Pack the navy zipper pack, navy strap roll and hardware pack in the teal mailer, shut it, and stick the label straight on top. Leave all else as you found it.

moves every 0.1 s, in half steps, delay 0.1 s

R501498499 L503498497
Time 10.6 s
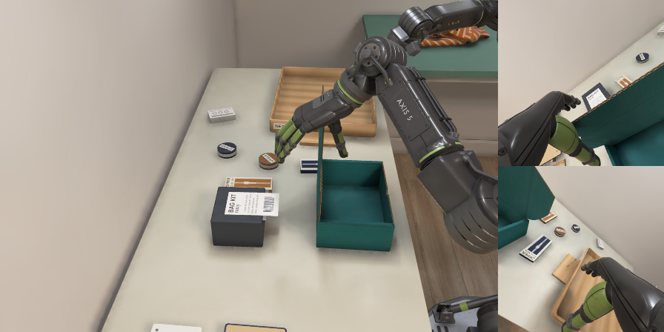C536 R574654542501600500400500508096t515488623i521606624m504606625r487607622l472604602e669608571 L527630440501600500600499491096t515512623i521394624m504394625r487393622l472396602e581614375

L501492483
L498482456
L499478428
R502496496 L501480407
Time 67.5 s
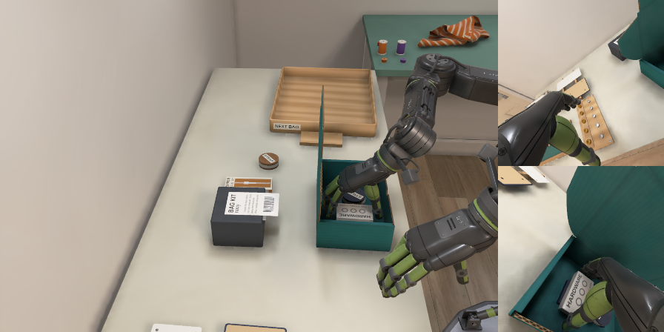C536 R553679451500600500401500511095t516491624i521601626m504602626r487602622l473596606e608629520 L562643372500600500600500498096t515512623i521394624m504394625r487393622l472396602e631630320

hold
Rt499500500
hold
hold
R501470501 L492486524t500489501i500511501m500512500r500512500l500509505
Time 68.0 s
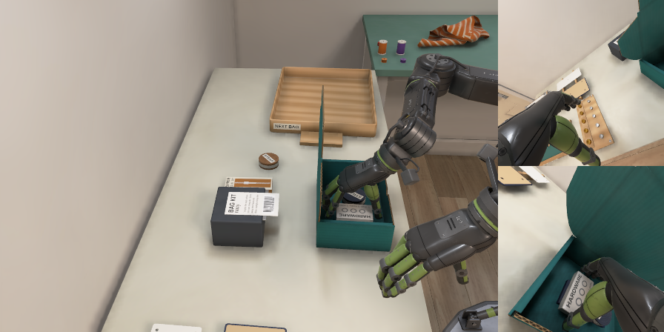C536 R553679451500600500401500511095t515492624i521601626m504602626r487602622l473600605e608629520 L562643372500600500600500498096t515512623i521394624m504394625r487393622l472396602e631630320

R501440501t500506500i500498500m500495500r500494500l500495503 L478472547
R504412504t500512500i500491499m500489499r500488500l500489504 L465462568t500487501i500513500m500512500r500511500l501509504
R511400509t500511500i500490500m500489500r500488500l500490504e510448499 L459456579t500488500i500511500m500512500r500512500l501509503
R527402524t500510500i500491500m500488500r500488500l500491502e519446518 L456454585t500488500i500512500m500512500r500512500l500508502
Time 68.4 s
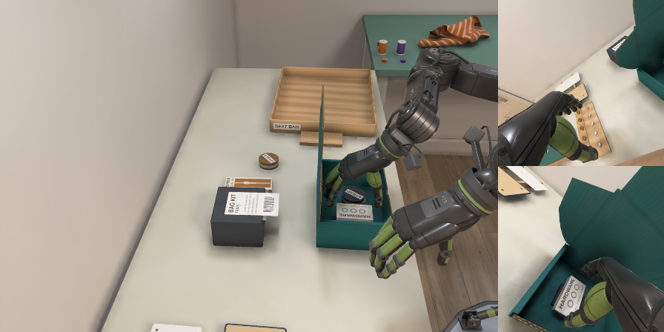C536 R553665451500600500401500511078t515501625i521594626m504594625r487593622l473592608e610620520 L556637383501600500600500498076t515499625i521409625m504407625r488407622l472406607e620625332

R548414543t500512500i500489500m500488500r500488500l500486501 L453456584500500500500t500489500i500512500m500512500r500512500l500516501
R564436558t500512500i500490500m500488500r500488500l500488500 L450458584507502496500t500489500i500512500m500512500r500512500l500514500
R574458568t500510500i500490500m500488500r500488500l500490500 L450462584513504491500t500490500i500512500m500512500r500512500l500512500
R576470574499500499500t500509500i500489500m500488500r500488500 L450466584516508488500t500491500i500511500m500512500r500512500
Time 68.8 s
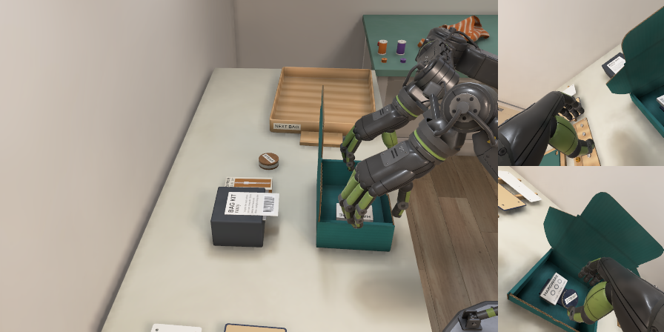C536 R564649461499600500401499511051t515514625i521582626m504579625r487578622l473577609e617614532 L545628401504600504600496497045t515484625i521425625m504424625r488423622l473424609e609617352

R572474578497498497500t500509500i500487500m500493500r500495500l500496500 L451470586518508487500t500491500i500505500m500505500r500505500l500505500
R548472573495498494500t500509500i500493500m500495500r500495500l500496500e555500566 L457478575516506488500t500498499i500503499r500504500l500504500
R526466566493500493500t500504500i500495500m500496500l500496500 L465484565515506489500t501483495i500510497m500506498
R510460561490500493500t500501499i500497499m500499499 L469494555513506491500t500495499i500503499m500502499
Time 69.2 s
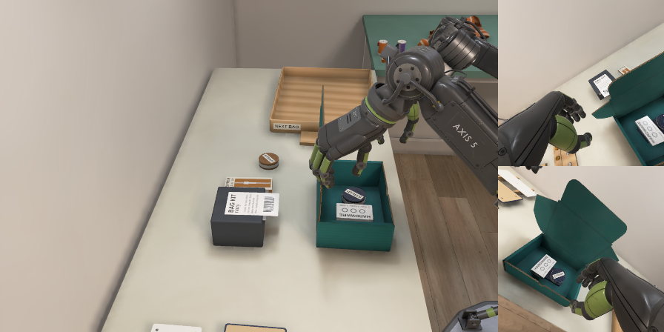C536 R576643478502600496401502511029t515525625i521569626m504569625r487569622l473571609e629614546 L535623419515598515599486490029t515476624i521433625m504431625r488432622l472430609e605610375

R483446564488500492500t500505499i500495499m500497500 L476512544513506491500t501483496i500507499m500505499
R456436565486498491500t500502500i500499500m500499500 L485526531510506491500t499507502i500495502m500498501
R436434554485498489500 L491518511t500496499i500502500m500502500
R423438544486498491500 L497504500503500500500t499510503i500495501m500498501
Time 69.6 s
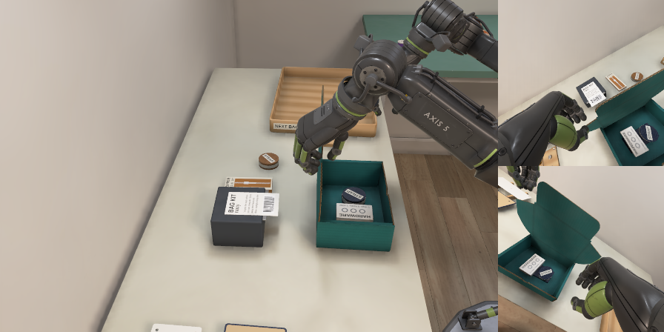C536 R572633490507599488401508510023t515528624i521565625m504566625r487567622l473569610e633615550 L531625429523595522597480484012t516464622i521439624m504435624r488433622l472431609e606608387

R417444533486498491500
R409454522485498492500
R401478502486500494500e446476424 Lm500499500
R404504485490500495500
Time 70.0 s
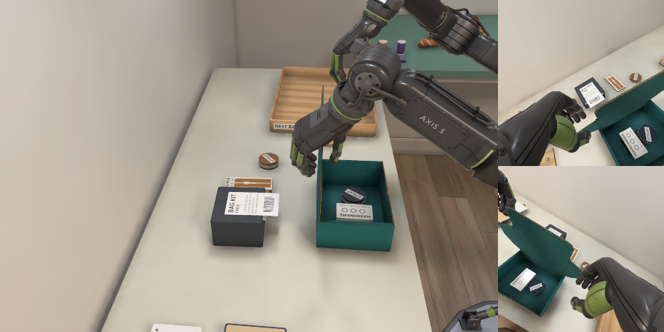C536 R551620498516596475402518506024t515527624i521566626m504566625r487567622l473569610e623609537 L530626429523595523597480484024t515473625i521434625m504434625r488433622l472431609e606608388

R430524480
R460536483
R483524491
hold
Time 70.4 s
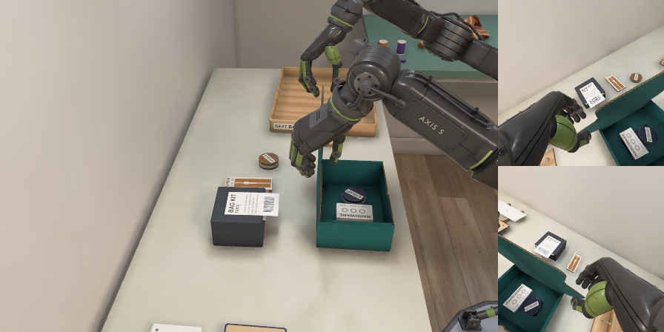C536 R538626494518594472402521505024t515527624i521566626m504566625r487567622l473569610e617611528 L530626429523595523597480484025t515473625i521434625m504433625r488433622l472431609e606608388

hold
hold
hold
hold
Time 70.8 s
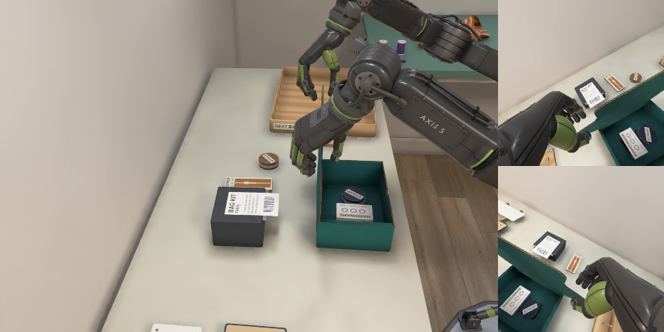C536 R537626494518595473402520506024t515527624i521566626m504566625r487567622l473569610e617611528 L530626429523595523597480484025t515473625i521434625m504433625r488433622l472431609e606608388

R502498496 L506498497
R503498494 L507498496
R503498494
hold
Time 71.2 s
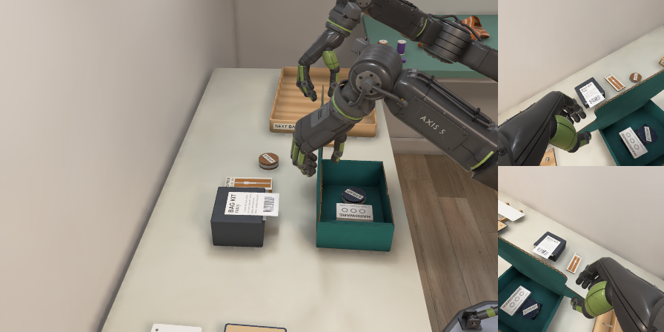C536 R537626494518595473402520506024t515527624i521566626m504566625r487567622l473569610e617611528 L530626429523595523597480484025t515473625i521434625m504433625r488433622l472431609e606609387

R503498497 L504500499
hold
R501502499 L503504497
R501516499 L503516497
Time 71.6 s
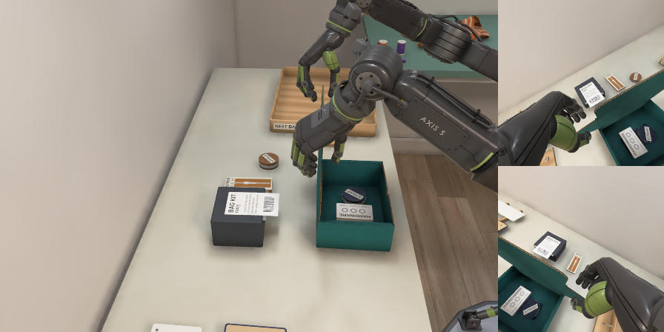C536 R537626494518595473402520506024t515527624i521566626m504566625r487567622l473569610e617611528 L530626429523595523597480484025t515473625i521434625m504433625r488433622l472431609e605609386

R503530500 L503530500
R503538500 L503540500
R501542499t500505500i500494500m500495500r500495500l500495500 L504546499t500494500i500504500m500505500r500505500l500505500e488532473
R501544499e504522516 L503544497e490528474
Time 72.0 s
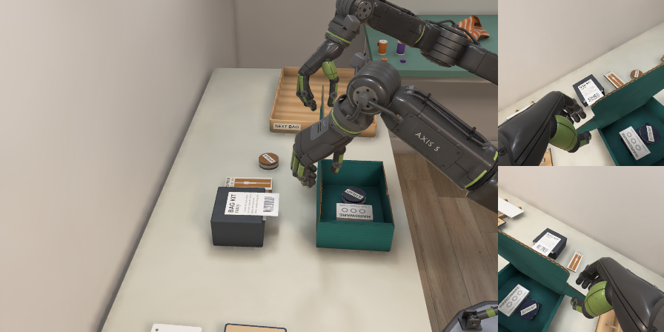C536 R537634494518595473402520506024t515527624i521566626m504566625r487567622l473569610e617615531 L530634429523595523597480484025t515473625i521434625m504433625r488433622l472431609e604615381

R503534497t500505500i500494500m500495500r500495500l500494500 L503534497t500494500i500504500m500505500r500506500l500505500
R503514500t500505500i500494500m500495500r500495500l500494500 L503516497t500494500i500504500m500505500r500506500l500505500
Rt500505500i500494500m500495500r500495500l500494500 Lt500495500i500504500m500505500r500506500l500505500
Rt500505500i500493500m500495500r500494500l500494500 Lt500495500i500505500m500505500r500506500l500505500
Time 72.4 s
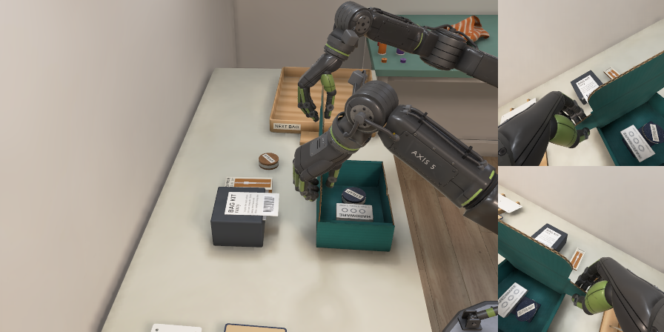C536 R537640494518595473402520506009t515534625i521558626m504559625r487560622l472561610e618618535 L530640429523595523597480484011t515465625i521439625m504440625r488441622l472438609e602620376

Rt500505500i500493500m500495500r500494500l500494500 Lt500494500i500505500m500505500r500506500l500505500
Rt500505500m500495500r500494500l500495500 L503498500t500494500i500505500m500506500r500506500l500505500
Rt500502499m500499500r500492500l500494500 Lt500497500i500505500m500506500l500505500
Rt501507497i500495498m500500499 Lt500498499i500505500m500500499r500500499
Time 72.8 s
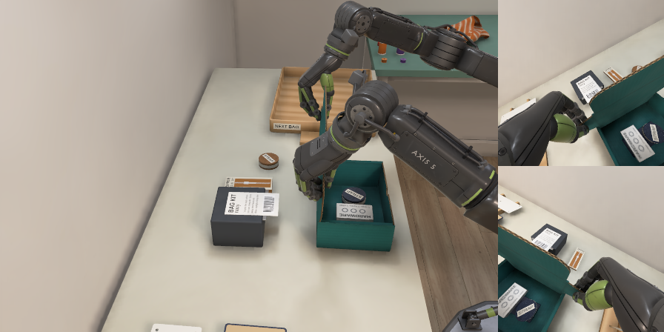C536 R537640494518595473402520506001t515537625i521552626m504553626r487552622l472554610e618618535 L531640429523595523597480484001t515461626i521445626m504446626r487447623l472445609e602620376

R504498496500504500500t501513495i499494497m501499498r501498499l501497499 L504498499500496500500t501491497i500502499m500501498r500502499l501504500
R510498496499518499500t502517494r501498499 L510500496501484499500t501486495i500503498m500502498
R516498496499532499500m500498499 L516500496501470499500t502483494i499505497m500504498r501502499
R520498495499542499500t502515495m500499500 L520500495501456499500r501503499
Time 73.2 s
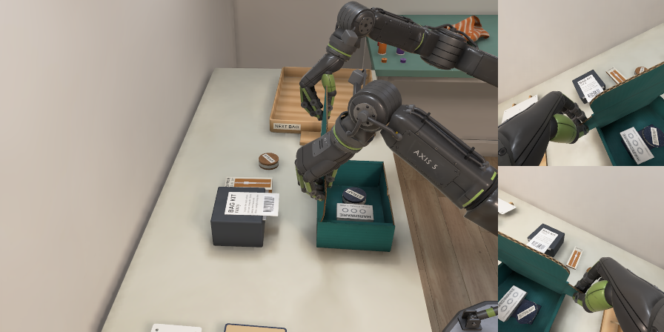C536 R538640494515594470403520515000t515537625i520550625m504553624r487550622l473550609e618618535 L531640429521594525598480492000t515460625i521446625m504446625r487447622l473449609e602621375

R524500494496548498500 L524500497503450497500t502485495
R526500493494552500500 L526500498506448497500
R524500491493552501500 L524502500509448498500r500504498
R523502490492552500500e507490505 L524502502510448499500e502500490
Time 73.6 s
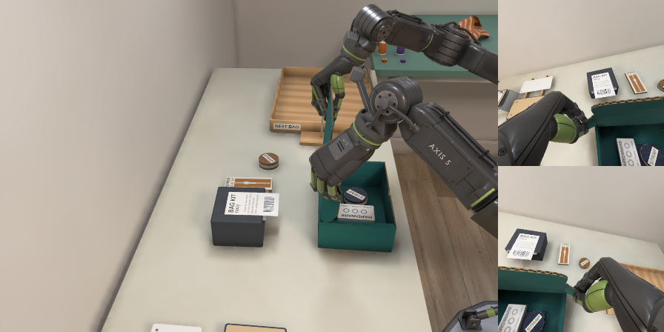C536 R543640493503593464415521548000t514537625i520550625m504552624r487551623l473550609e621618539 L536640429511593534594479527000t514460625i520446625m504446625r487447622l473449609e603622370

R522504488490552501500 L524504502511448500500
R522504485489552502500 L524504505513448499500
R520504484487552504500 L524506505514448501500
R519506482486550505500 L522506507516450499500
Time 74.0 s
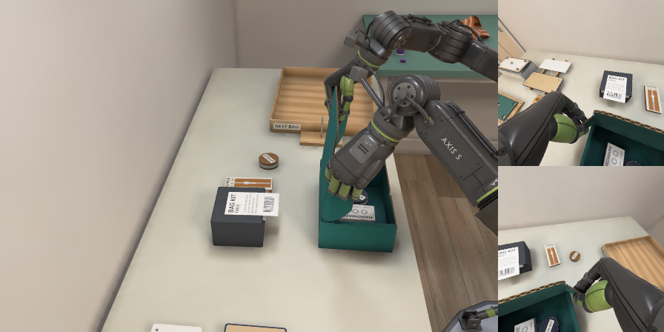C536 R546640491486590459439524575000t515536625i520550625m504552624r487551623l473550609e623616540 L540641430495590543577476559000t515460625i520445625m504446625r487448622l473449609e603623368

R518506481483550505500 L521506508518450499500
R516506482481550503500 L519508509520452501500e500498503
R516508479480548508500 L521508511521452502500e503490497
R519510480478544512500i500497499r501497498 L522512509525454507500
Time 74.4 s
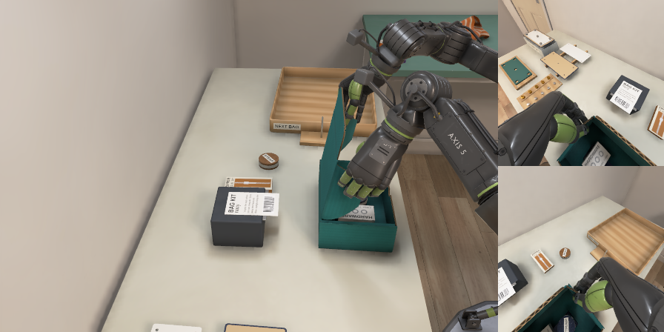C536 R550642488463583458472533590001t515536625i520550626m504552624r487550622l473550609e622617539 L544641432474583549547467582001t515461625i520445625m504445625r487448621l473449609e603623368

R523514481475538517500e508512514 L528518510529462511500
R532524484476524527500 L535526506532478520500t500484494m501505499r501501500
R539532486482506536500r500497499 L540536502527496529500
R543544488490488542500 L543546499521512538500
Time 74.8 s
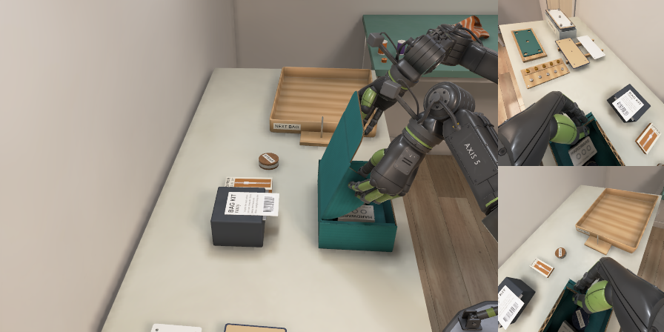C536 R556645485440567456482542589003t515534625i521551626m504554624r487552622l473550609e626621546 L550645433451567557538458582005t515464626i521445625m504444625r488448622l473449609e604631361

R543554490498478542500 L543556499513522540500
R541562489507480540500 L542564502503520541500
R533562486511484536500 L537564504499516537500e520580468
R523556487509488530500t505519494m500497498e514564515 L525558507500512530500e519588482
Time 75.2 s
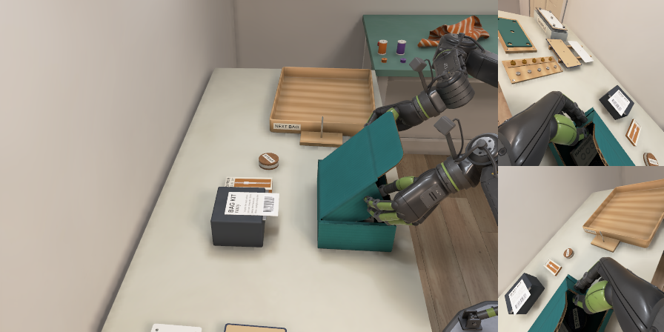C536 R564656484427548451460528587005t513533625i521553626m504554625r487551622l473550609e634632555 L559656432440548563558472577007t512465626i521444625m504443627r488448622l473449609e608645349

R513542488505492520500e508562506 L515544508501508521500t505480494i500507498e516572491
R505524490500494508500 L507526507501508510500e510534496
R499508490500496497500t506518494i499493497l494502502 L500510508500506497500l494497501e503514500
R492492491498496486500l491503502e492502494 L495492510501504486500m500509496l490496502e495504513
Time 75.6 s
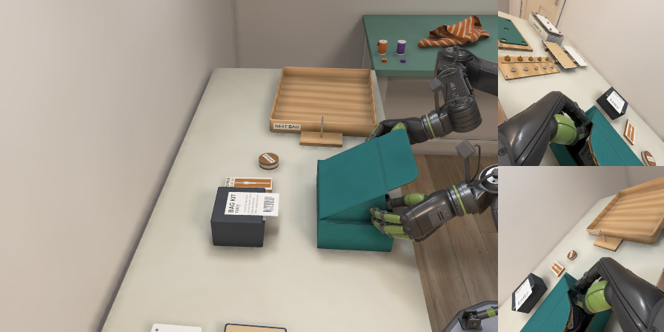C536 R566660484423541452457522587005t514534625i521554626m504554624r487550622l477548608e635639556 L560660432436542564561478576007t513464626i522443626m504442627r488448622l478451608e610654349

R485478492497498479500e488498490 L487478509499502479500e488486519
R478464493494500473500 L478464509500500473500
R475456493495500472500t506518494m500497499l502499500 L476456509497500470500t505480494i499509497l502502499
R478462496498500474500 L478462509497502473500
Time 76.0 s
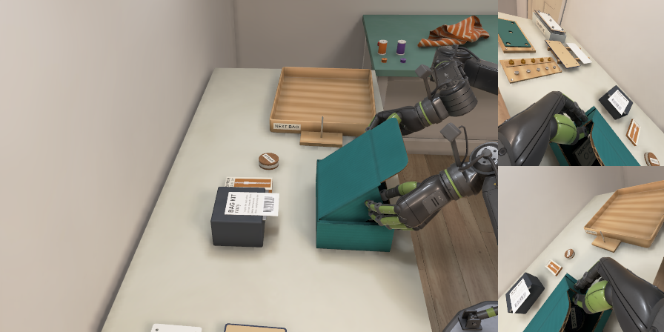C536 R563654484429551452463530588004t515534625i521553626m504554624r487550622l469551610e632638554 L557654432441552562556470578006t515464626i522443626m504442627r488449621l469448610e608650352

R483472496498498480500t503511497i500496498m500498499r501500500l501499500 L484472506497502481500t502489497i499506498m500505498r500499500l501501500
R492484494t499502500i500499500m501500500r500501500l498501500 L491484505t499499500i500501500m500501500r500499500l498499501
Rt499498500i500502501m500502500r500503500l497503500 L498494504t499502500i500498500m500498500r500498500l497496501
Rt499496500i499505501m500505500r499505500l499505500 Lt499504500i500497500m500496500r500496500l499495500
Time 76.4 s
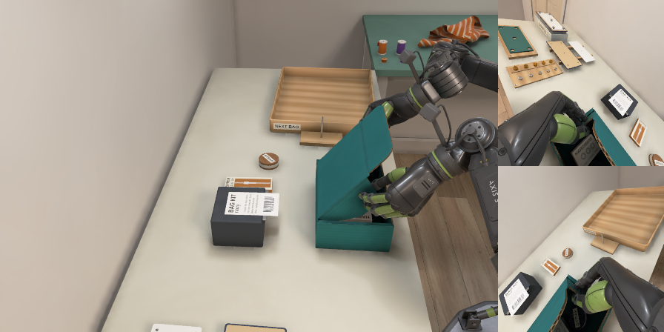C536 R560650484434559453467534588006t515533625i521555627m505554624r488550621l471551610e629633551 L554650433446559560551467579008t516464626i522442626m503442627r488448621l470448610e605644357

Rt500493499i500509499m500509500r500511500l499510500 Lt499508499i500493499m500492499r500491500l500490500
R499500496501498499500i500512498m500508501r500509500l500513500 L501500501501502499500t499508499i500492499m501493499r500491500l501487499
Rt500499499i500512496r500510500l502508500 Lt500504499i499493499m501496499r500494500l503493499
Ri500506498m500502501l501506500 L500498500i499497499m500500499r500494500l502495499
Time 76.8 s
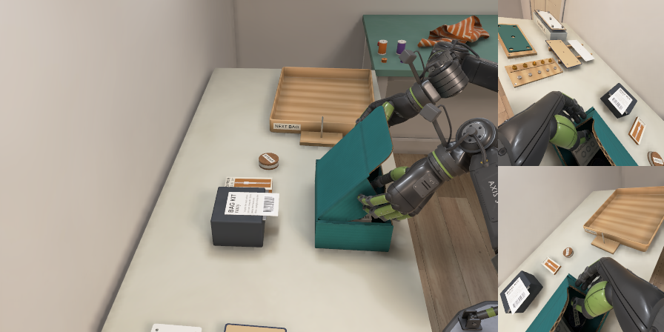C536 R560650484435559452466534588022t515527625i521565626m504563625r487560621l470563610e629633550 L555650433447559561552466578023t514472625i522434625m504434626r488439621l471436609e605645357

Rt500502500i500499500l502503500 Li500502500
Ri500496501m500501500 Lt500499500i500504501m500501500r500498500l500498500
Lm500501500
Li500502500
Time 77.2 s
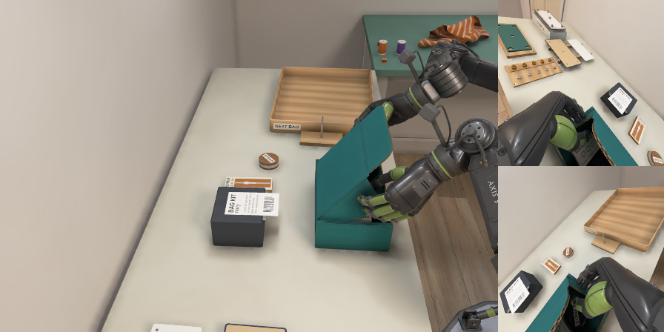C536 R560650484435559452466534588021t515529624i521566625m504564625r487565621l472567610e629633550 L555650434447559561552466578022t515471625i521434626m504435626r488434621l472433609e605645357

Ri500499500
hold
hold
R503498500 L500496500
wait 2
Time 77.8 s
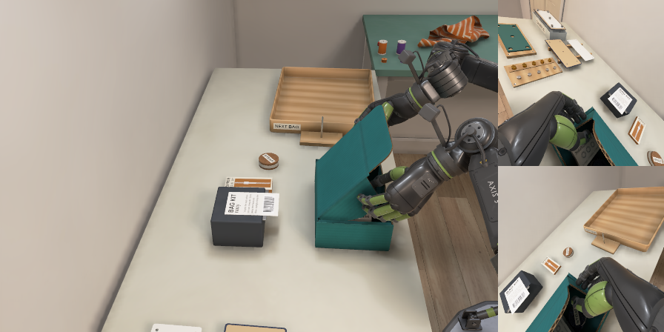C536 R560650484435559452466534588020t515529624i521564625m504564625r487565621l472567610e629633551 L554650434447559561552466578021t515471625i521436625m504435625r488435621l473433609e605644357

hold
R513484499t500491500i500510500m500510500r500510500l500510500 L513484496t500502500i500498500m500498500r500498500l500498500
R524468500t500479500i500522500m500518500r501520500l499521500 L524468494500502500500t500505500i500495500m500495500r500495500l500495500
R534454504507496499500t500469500i500531500m500531500r501529501l499527497 L534454487497504500500e500472492
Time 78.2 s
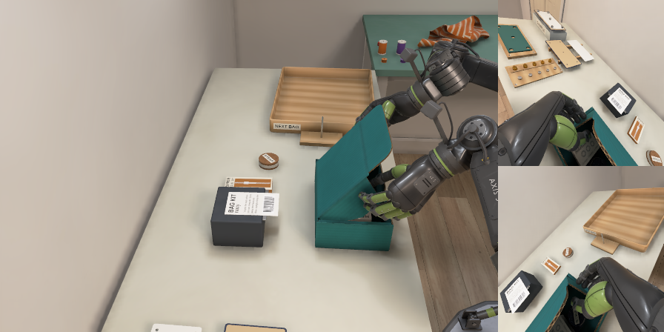C536 R562647484435559452466534588039t515520625i521575626m504574625r487575622l472578610e629632551 L557647433448559562553466578025t515473625i521434625m504433625r488433621l473431609e605643357

R535450514517490495500t500468498i500528499m500528501r501525501l500522495e514466509 L536448477494510497500t500504500i500496500m500496500r500496500l500496500e502464479
R521458535534480487500i500516499m500523500r500518499l501513495 L527446459485528495500t500504500i500497500m500497500r500497500l500497500e514460457
R502472552550470484500i500507499r500511499l501509495e514478506 L513448447473542492500t500504500i500496500m500496500r500496500l500496500e530446435
R492486556553464484500i500504499r500507499e526486517 L506448462468548492500t500504500i500496500m500496500r500496500l500496500e523438454
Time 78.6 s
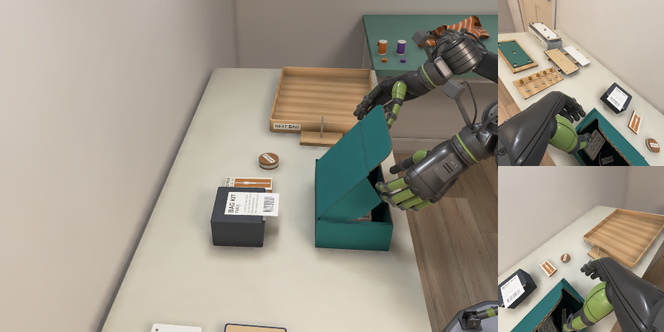C536 R567639492447575460456516588096t515489623i521603625m504605626r488603622l473600604e633626553 L563636426462568563566472570035t515478625i521429625m504428625r488428621l473426609e608633348

R487490553553458487500l499504498e529488520 L503442489465548494500t500504500i500496500m500496500r500496500l500496500
R480494546547452492500e529496520 L506438516463548499500t501504500i500496500m500496500r500497500l500496500e502432517
R473502536540444493500i500501500e526504519 L507436531462546500500t501504500i500496500m500496500r500496500l500496500e502422531
R466504526534440496500e525510518 L508444544462544503500t500504500i500496500m500496500r500496500l500496500e497430549
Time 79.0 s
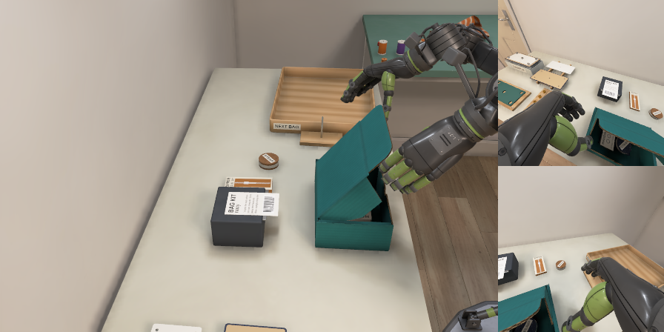C536 R563639502465590473427492568096t515488623i521606624m504606626r488606621l472604603e639624557 L564624427485585551587486548045t515483625i521423626m504423625r488423621l473420609e610618350

R464508520530438500500 L508456556462544506500t500505500i500496500m500496500r500496500l500496500e493444561
R461510514524436500500 L507472564460544507500t500504500i500496500m500496500r500496500l500496500
R460512507521434499500 L506488571461544508500t500505500i500496500m500496500r500496500l500496500
R457512504520432501500 L507504581463544510500i500496500m500497500r500496500
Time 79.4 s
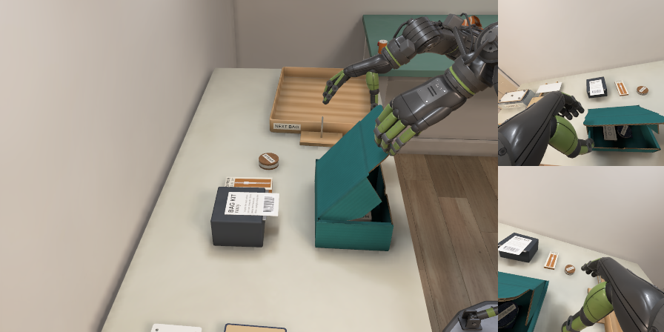C536 R555642506477595477406484530096t515488623i521606624m504607626r488606621l472604602e642626560 L566618438494595530597499523054t515487625i521419626m504418626r488418621l473416609e608609361

R458514498518432502500 L508518585464544514500t500505500i500495500m500496500r500495500l500497500e501468572
R458516493520434504500 L518532579467540514500m500496500l500499501e506472557
R460516486518434505500 L533542562473534512500t500505500i500495500m500495500r500495500l500495499e501490545
R460518477517432506500 L554552532484520506500
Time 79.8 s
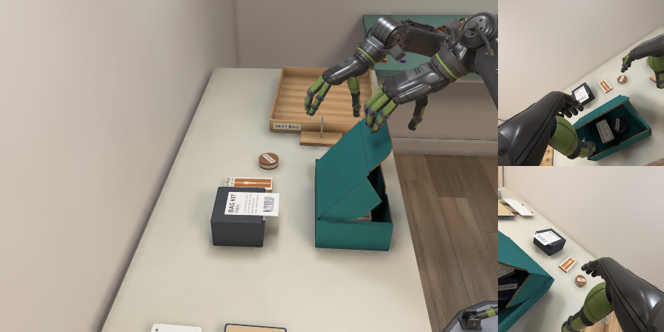C536 R545646506487598483406483472096t515488623i521606624m504607626r488606621l472604602e636630556 L569625457491599504599510487065t515493625i521413626m504413626r488412621l473411609e608603378

R459522470517432509500 L566558504494506503500t500505500i500495500m500495500r500495500l500496498
R459526459515432513500 L567564490499502499500r500497500
R461528452512434516500 L561566490t500505500i500495500m501495500r500496500l499493498
R461530449509434516500 L554568491500500497500m501496500
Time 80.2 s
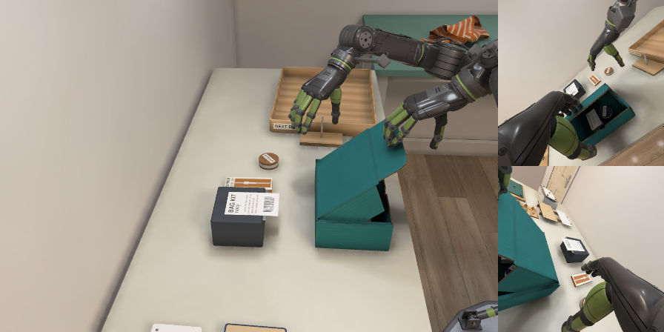C536 R537651499488598486429482432096t515488623i521606624m504607626r488606621l472604602e626632548 L582637457490599501598510483075t515497625i521407626m504408625r488408621l473410609e607606377

R460530445509434516500 L548568493t500505500i499495500m500494500r500495500l499494497e492524497
R465530448509442516500 L536564494499500496500i499496500m500495500e492522500
R472528455508450514500 L528556495r500498500l500498499
R479534462505458512500 L526556495500500497500t500503499i500496499m500496499r500497500l500497499
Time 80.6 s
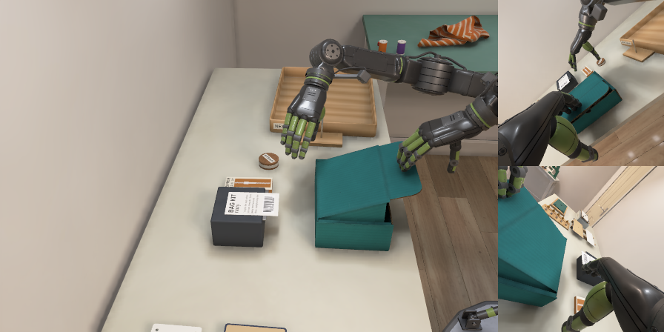C536 R528658488484598485469481407096t515488623i521606624m504607626r488606621l472604602e613635530 L591651456491600501598509483087t515503625i521401625m504401625r488403621l472403606e605612376

R490552468505464509500 L526564495500500497500t500503500
R501562477504474507500 L523566495499500496500t500504500i500496500m500496500r500496500l500497499
R509556489503488506500 L516558496499500496500t500503500i500499501r500497500
R511540498 L507548499t500504499i500499500m500497501r500495500l500497498
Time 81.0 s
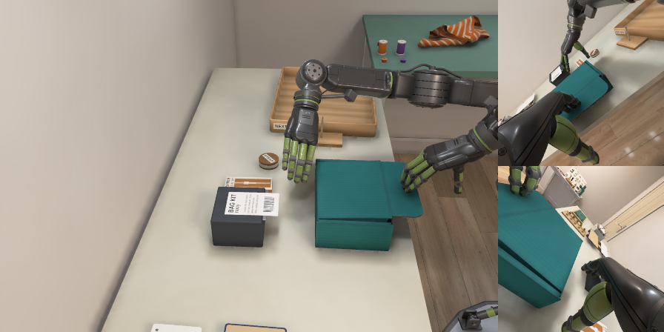C536 R526670481482597484493482402096t515488623i521606624m504607626r488606621l472604602e606636515 L596665455493600501598507483096t515507624i521396625m504395624r488399622l472399604e603618377

R508518500 L500540500500500497500
L497536500t500504499i500497499m500496501r500496500l499496498e497514497
L496522498e500506500
L500502497m501495500
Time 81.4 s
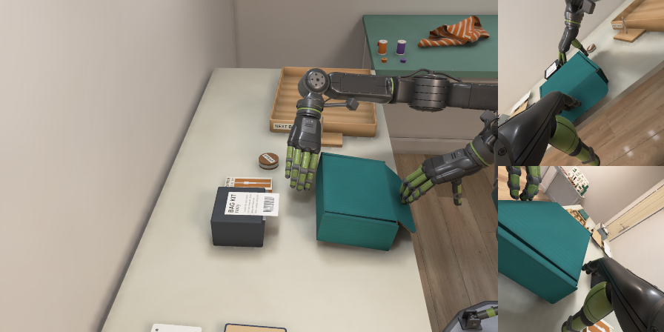C536 R528674481481597484493483402096t515488623i521606624m504607626r488606621l472604602e608641519 L596673455493600501598507483096t515512623i521396625m503395625r487393622l472397603e602623377

L507484496500500497500
L509464498500500500500
L503440497501500504500
L494420500503500506500m501500500
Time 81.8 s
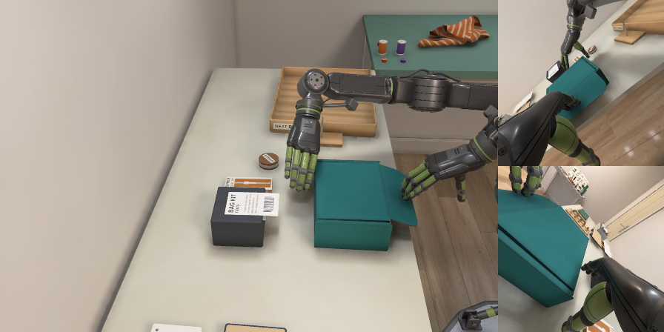C536 R527674481481597484493483402096t515488623i521606624m504607626r488606621l472604602e608640519 L597666455492600501598508483096t515512623i521395624m504390625r487393622l472396602e603619377

L483410502502500509500m500502500e520432492
L467420509501500510500m500503500e523430495
L441440519501500510500e513464505
L427462527502500509500e501494513
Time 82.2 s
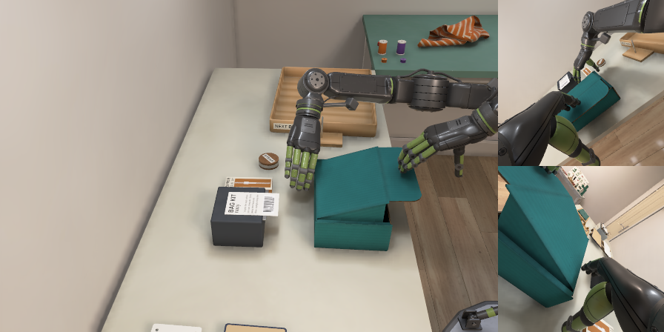C536 R528674481481597484493483402096t515488623i521606624m504607626r488606621l472604602e608640519 L588650458485599502597515483096t515512623i521395624m504393625r487393622l472396602e606608377

L431480526502500509500e498504515
R503498497 L450492519e497508514
L476496509e498504507
hold
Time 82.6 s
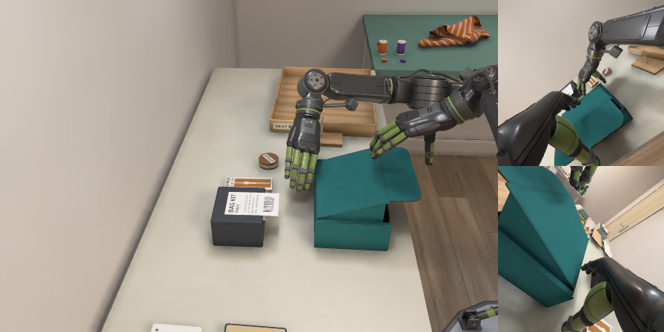C536 R527674481481597484493483402096t515488623i521606624m504607626r488606621l472604602e608641519 L577647462482598503597518483096t515512623i521395624m504393625r487393622l472396602e606608379

hold
L503498497501500501500
hold
R504496499 L501504499
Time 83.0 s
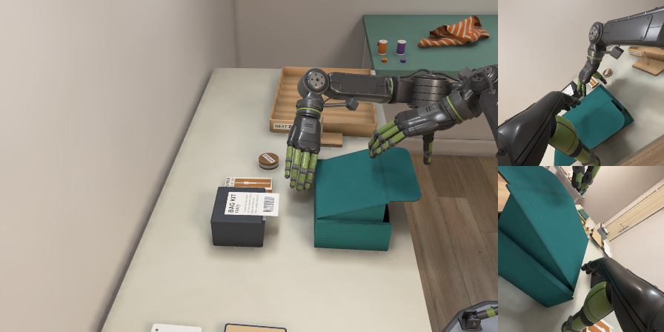C536 R527674481481597484493483402096t515488623i521606624m504607626r488606621l472604602e608641519 L577647462481598503597519483096t515512623i521395624m504393625r487393622l472396602e606608379

R511496498e504498513 L499516499
R516496496e508500523 L494526500500500497500
R517498498 L489528502
R517500498 L484526501
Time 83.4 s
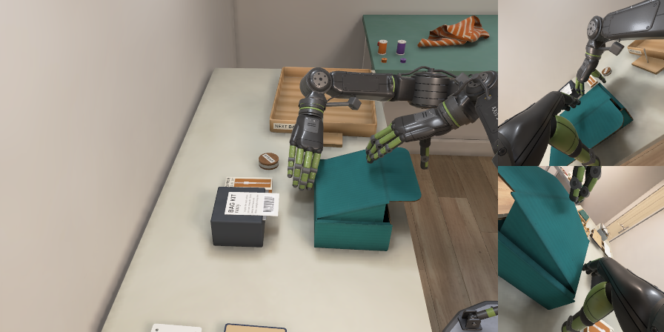C536 R530675481481597484493483402096t515488623i521606624m504607626r488606621l472604602e610641524 L575653463483598503597517483096t515512623i521395624m504393625r487393622l472396602e605611380

L480510499
L480506499500500503500
L477502499500500506500
L476502500501500507500t500496501
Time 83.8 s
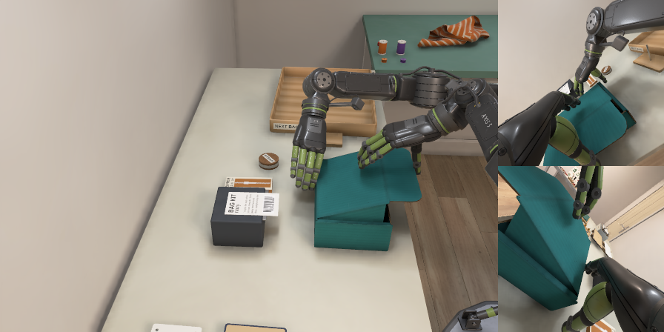C536 R531674481481597484493483402096t515488623i519605624m504607626r488606621l472604602e610642525 L571654463482598503597518483096t515517621i521395624m504393625r487393622l472396602e604613380

Ri503501500 L473502500501500507500t501493503
L470504500502500509500t501489504
L469506499502498509500t501487505
Ri505501500 L466506499502498511500t500485505
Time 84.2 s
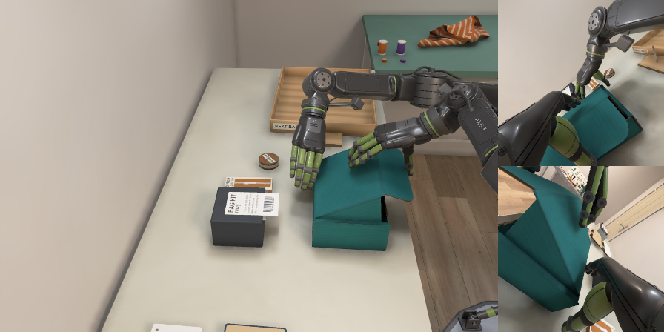C536 R530674481481597484492483402096t515488623i518606624m504607626r488606621l472604602e610641525 L566655464477597504596523483096t515521620i521395624m504393625r487393622l472396602e604614380

L465506500502500511500t500484505
Ri506501500 L466506501502500511500t500486504e499506501
L467506500502500511500
L473504500502500511500
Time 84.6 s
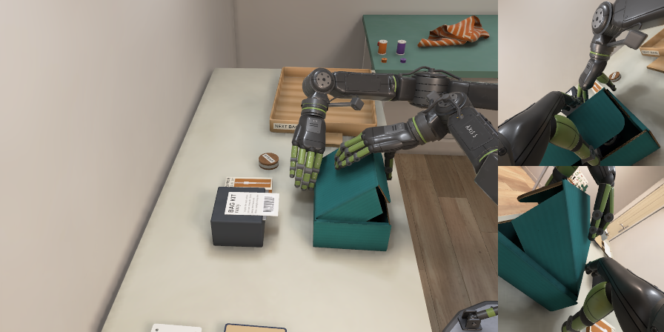C536 R530674481481597484492482402096t515488623i521606624m504607626r488606621l472604602e610642525 L558657464470595505594530484096t515509624i521395624m504393625r487393622l472396602e603616380

R506498497 L485502498t499494502
Ri503500500 L503498497t499496501
L526492495501500501500t499498500
L541486495501500504500t500500499
